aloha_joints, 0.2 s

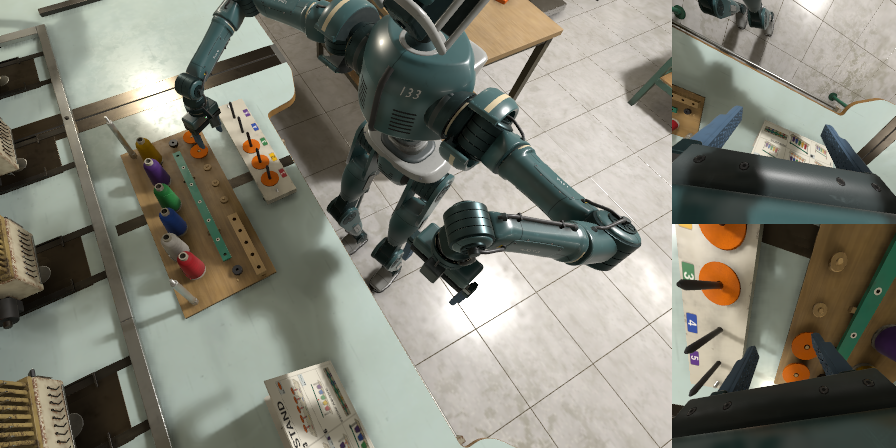R joints 84 78 -107 94 -93 67 -87, 403 -462 90, 0 0 -100, 97 26 0, 74. L joints 124 75 -97 112 108 -110 40, 362 359 386, 0 0 -100, 0 100 0, 110. Torso joints 475. Base. Camera 673 399 1068, -33 -32 -89, -74 68 3
[2.163, 1.304, -1.698, 1.949, 1.891, -1.921, 0.693, 1.00, 1.469, 1.353, -1.874, 1.645, -1.621, 1.174, -1.526, 0.67, 0.475, 0.000, 0.000, 0.000]

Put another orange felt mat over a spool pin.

[2.163, 1.304, -1.697, 1.950, 1.892, -1.922, 0.693, 1.00, 1.444, 1.243, -1.910, 1.428, -1.548, 1.108, -1.643, 0.67, 0.475, 0.000, 0.000, 0.000]
